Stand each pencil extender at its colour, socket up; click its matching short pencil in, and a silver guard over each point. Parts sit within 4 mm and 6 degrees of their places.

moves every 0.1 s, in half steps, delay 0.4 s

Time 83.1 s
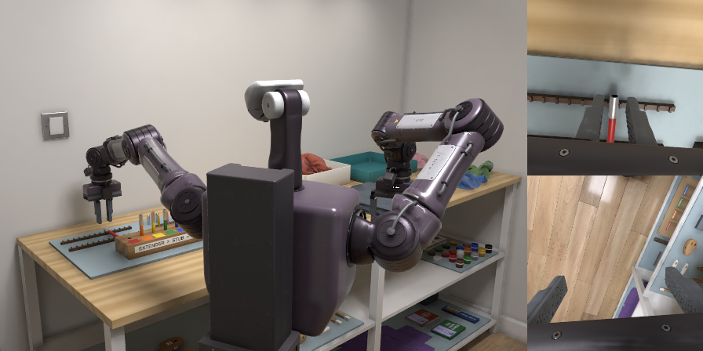C514 R592623602500600500409500541110e610542528 L371644669500600500578500563024e421566600

L500528496
L500514496
L502502497
hold
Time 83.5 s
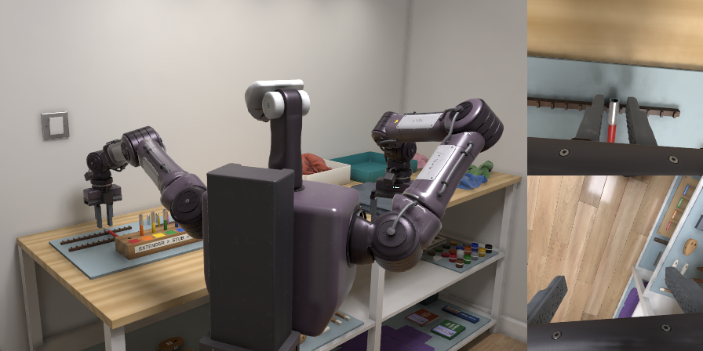C514 R592623602500600500409500541110e610542528 L371650669500600500578500563024e420568600

L502496497500498500476
hold
hold
hold
hold
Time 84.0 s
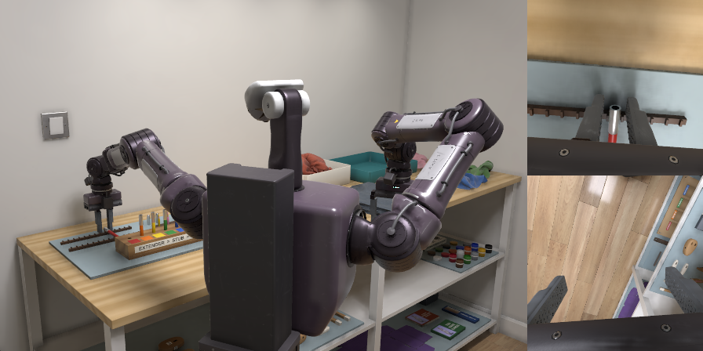C514 R592623602500600500409500541110e610542528 L371652669500600500577500564024e420569601

hold
hold
hold
hold
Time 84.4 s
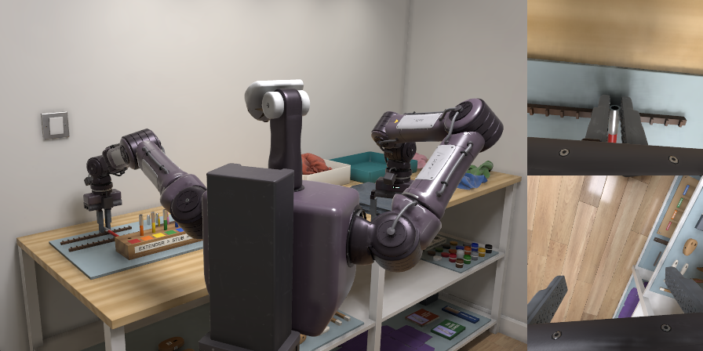C514 R592623602500600500409500541110e610542528 L371652669500600500577500564011e420569601

hold
L503496495
hold
hold
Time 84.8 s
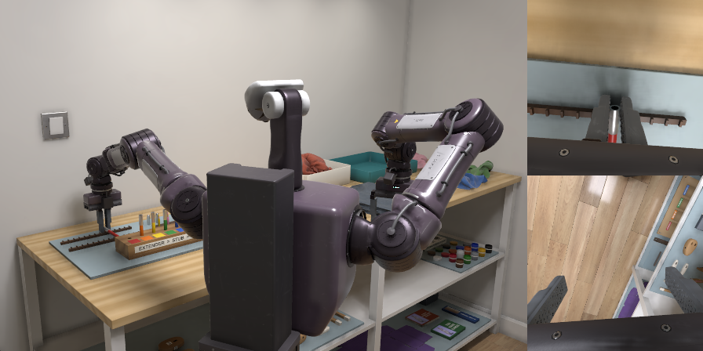C514 R592623602500600500409500541110e610542528 L371652669500600500577500564011e420569601

L502498497
hold
hold
L502480497
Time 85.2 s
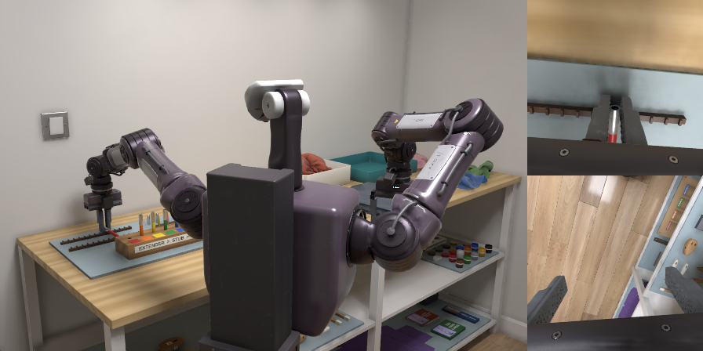C514 R592623602500600500409500541110e610542528 L371652669500600500577500564011e420568600

L500460496503502499500
L495446497516512496500
L489442496529524494500
L486448492537530491500
